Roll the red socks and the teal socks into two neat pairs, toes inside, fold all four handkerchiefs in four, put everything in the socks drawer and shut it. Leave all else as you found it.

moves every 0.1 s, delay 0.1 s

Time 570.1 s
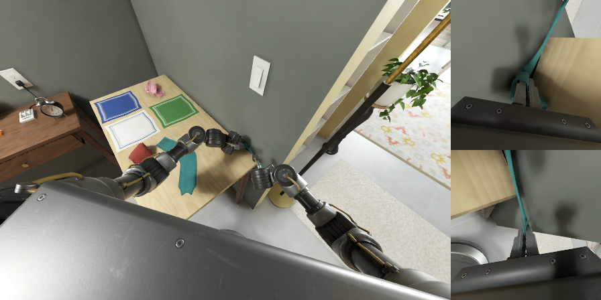C556 R553674333534581548575446538004e588631260 L526668371572564526454573449004e432626308 E515555

hold
hold
R508505492492499492500 L512497484
R501505501489494488500 L521497473
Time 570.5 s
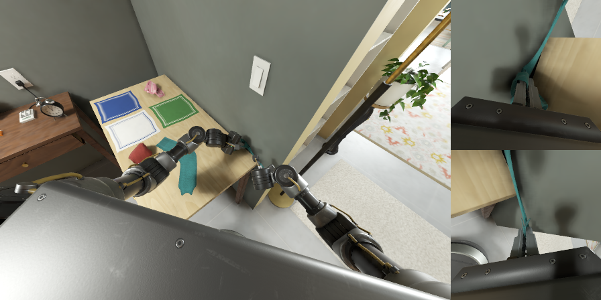C556 R553674333535581548574445539004e587631262 L526668371572564527454573449004e433627307 E515555

R496503505489491487500 L525497469
R493502506490491489500 L524497469
R494501506492492491500 L522497468
R495500504494494494500 L523496467
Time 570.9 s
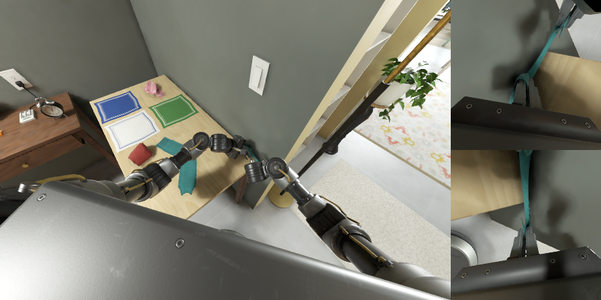C556 R548675339540581543559441555004e578628269 L532668364569565531456572447004e435630302 E515555

R498499500496495496500 L523495467
R501498497 L523495468
R503498495499498499500
R503498495 L519496471
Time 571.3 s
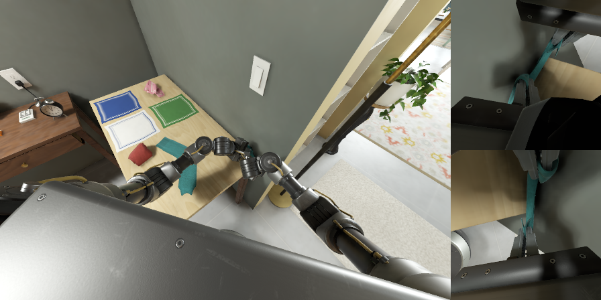C556 R546676341541581542554442561004e576627272 L534668362568565533456572446004e436631300 E515555

hold
L518495472
L519495472
hold
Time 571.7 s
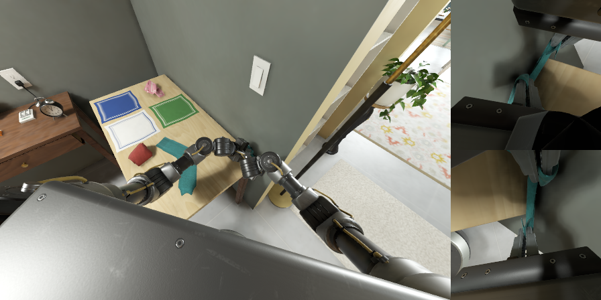C556 R546676341541581542553442561004e577627271 L534668362568565533457572446004e436631300 E515555

hold
R512498484500503497500 L510495483
R519498475501505494500 L502495493
R522498471501506493500 L497495500
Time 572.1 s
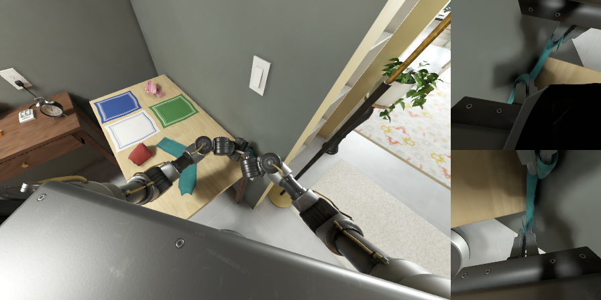C556 R549675338544580541554440559004e577629268 L532668364570565531456573447004e435630302 E515555

R521499474501506493500 L493496505
R520501476499506493500 L491497508
R519503478498506493500 L492497508
R518503479497507494500 L495497505
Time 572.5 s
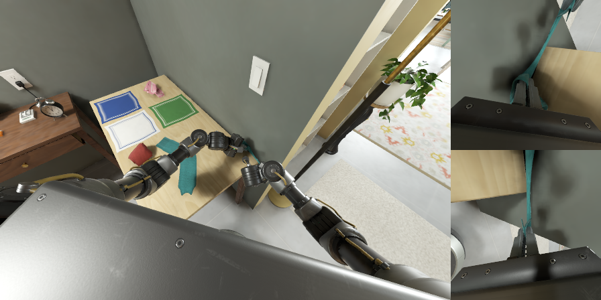C556 R552675333550576543553435554004e579631264 L528668369572564527454573449004e433627307 E515555

R517503481 L498496501
R516503482
L502497497
hold
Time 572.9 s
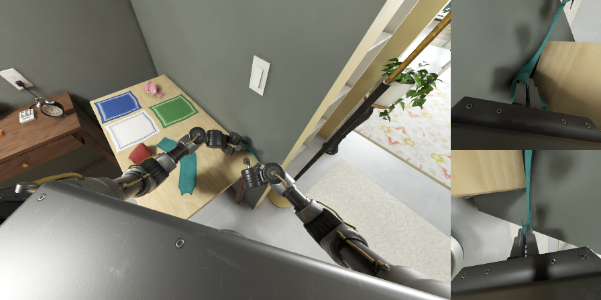C556 R553674332551575543553434553004e579632263 L527668370572564526454573449004e432626308 E515555

L503497496
hold
hold
R507503493498504498500 L513497484
R500504502500503500500 L522497472e510511486
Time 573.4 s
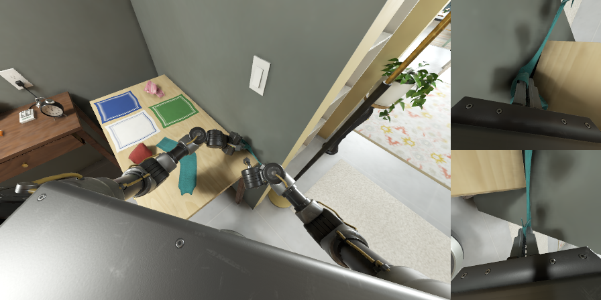C556 R553674333551575543553434553004e579631264 L527668370572564527454573449004e433627307 E515555

R497503507500503501500 L526497467e512513483
R494502508500501502500 L524497467e511511484
R493501507501500502500 L523497467
R495499504501500502500 L524497465
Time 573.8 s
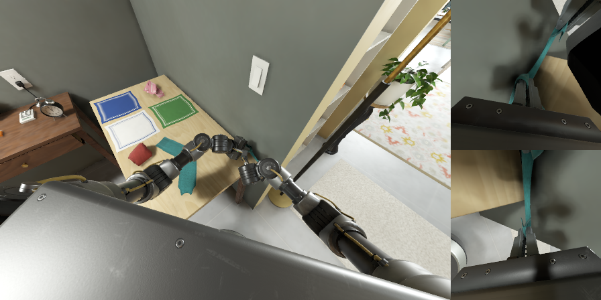C556 R549675338548575544555434552004e578628270 L533668363570565530455572448004e435630302 E515555

R498498500501500501500 L525496465
R500497497 L524495466
hold
R503498495 L520495470
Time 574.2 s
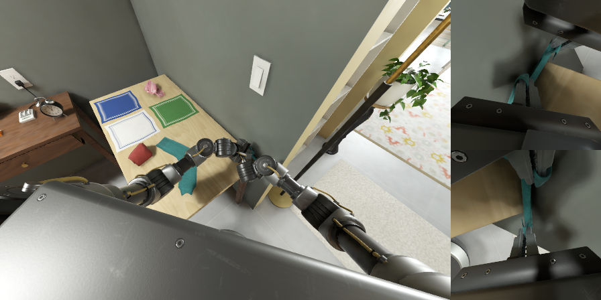C556 R546676341547576545556435550004e577626273 L535668360568566533457572446004e437632299 E515555

R504498494 L520495470
hold
hold
R513497483499500498500 L512495481
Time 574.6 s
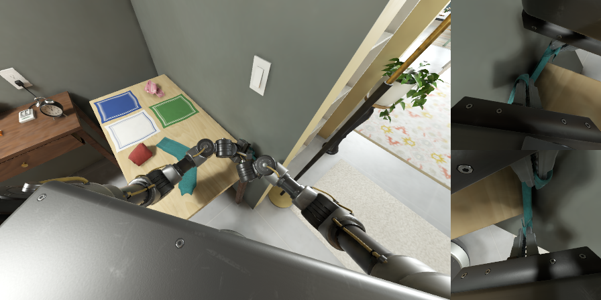C556 R547676341547576545556435550004e578625273 L535668360568566533457572446004e437632298 E515555

R521497473497501496500 L504495491
R524498468496502495500e499519471 L498495498
R524499470496503495500 L494495503
R522501473495504494500 L492496506
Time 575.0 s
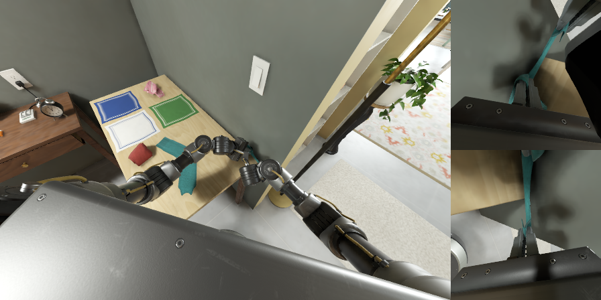C556 R551675335549575544555434552004e578631265 L532668364570565529455573448004e434629304 E515555

R521503476495504494500 L492497507
R520503477495505494500 L495497504
R519503479 L499497501
R502498497501500501500 L504496495
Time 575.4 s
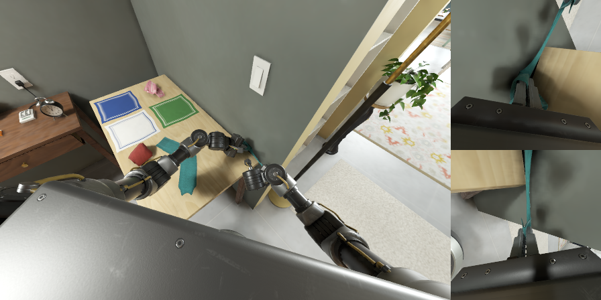C556 R554674331551575543553434553004e580633261 L529668367572564526454573449004e433628306 E515555

R501499499501500501500 L504496494
hold
hold
hold
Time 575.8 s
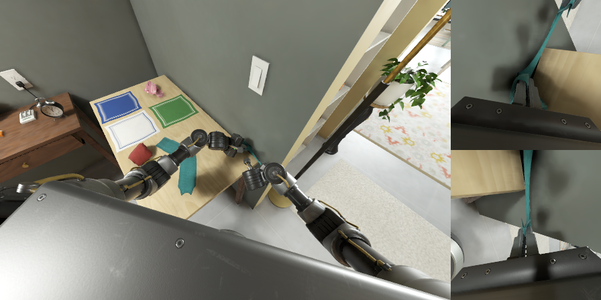C556 R552674333547575547553434552004e580631265 L529668368572564527454573449004e433628307 E515555

R502503499 L500499499
R496504507 L499499500
R491504512 L498499501
R489503514 L498499501
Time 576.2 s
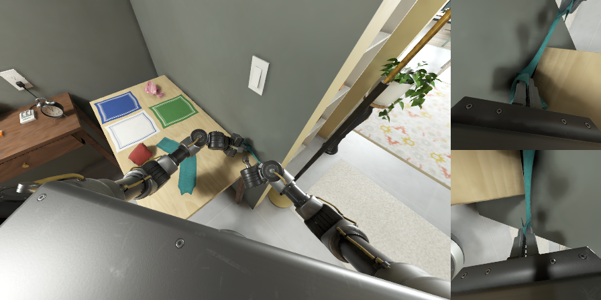C555 R549674337549575546553433552004e577628271 L528668369572564527454573449004e432628308 E515555

R489502513 L498499501
R493502510 L498500501
R496501505
hold
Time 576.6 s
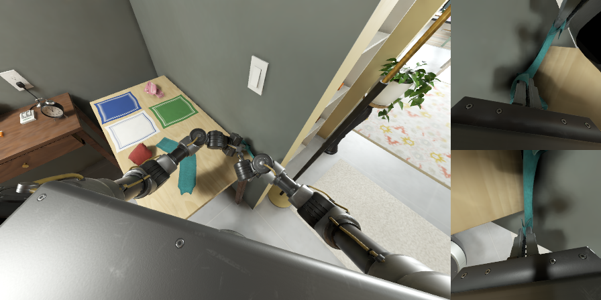C555 R545676343550575544554433552004e573624278 L527668370572564527454573450004e432627308 E515555

L500499500
hold
hold
L501500499
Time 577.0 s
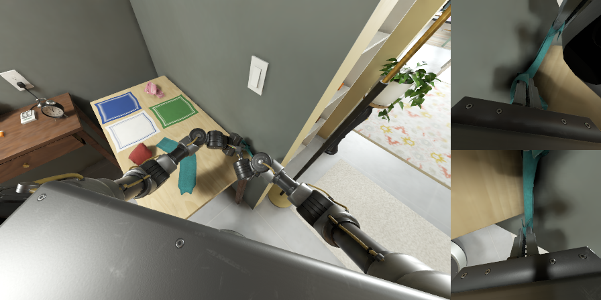C555 R545675343550575544554434552004e573624278 L527668370572564527454573450004e431627308 E515555

hold
L502499498
R502500498500499500500 L509499490
R504500497501499501500 L517500480
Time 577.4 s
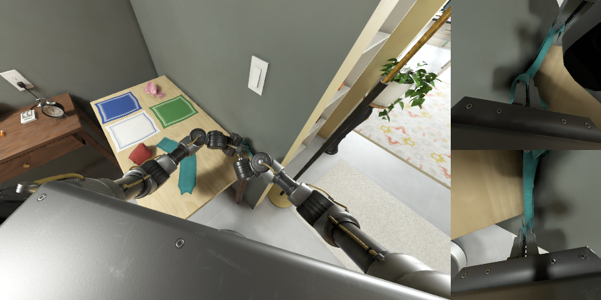C555 R545675343550575544554434552004e573625277 L529668368572564527454573450004e432628308 E515555

R504500496501499502500 L522501474
R504499495501500502500 L524500471
R503499495501500501500 L524499470
R503498495501499501500 L524498467
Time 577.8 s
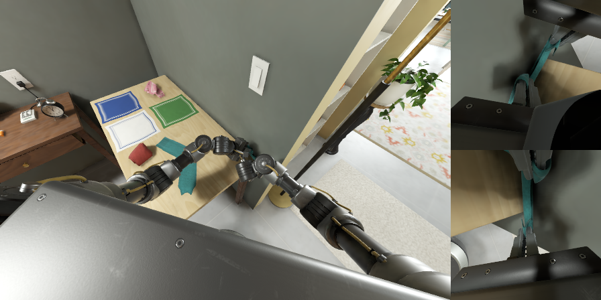C556 R546676341547575546556434551004e577625274 L535669362569565531456572447004e436631301 E515555

R504498495 L523497467
R505497494 L524496466
R505497493501500500500 L523496469
hold
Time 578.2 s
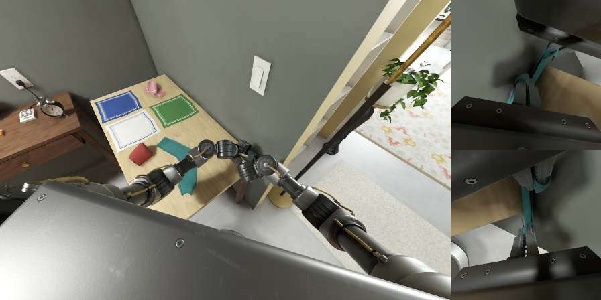C556 R547676341546576546556435551004e578626273 L537669359568565533457572446004e437632299 E515555

L519496471
hold
L519496471
R507498491499500499500 L516496476
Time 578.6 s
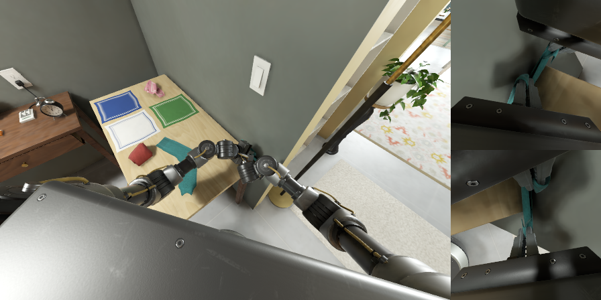C556 R547676340547575546556434550004e579626273 L537669359568565533457572446004e438632298 E515555

R513498482498501498500 L508496484
R519498473497501496500 L502495493
R522498470497502495500 L496496500
R523499472496502494500 L493497505
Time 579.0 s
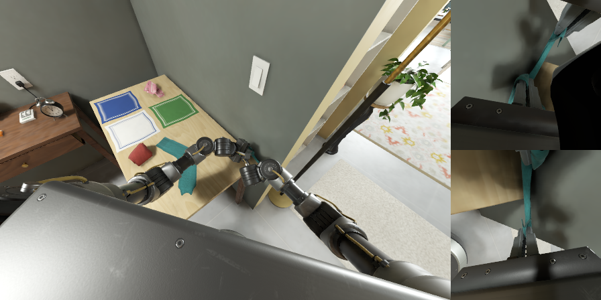C556 R552675335549575544555434552004e579630266 L534669363570565529455573448004e435630303 E515555

R522501475495503494500 L492497508
R521502476495504495500e496513477 L492498508
R520502477496505495500 L495497505
R518503479496505495500 L498496501
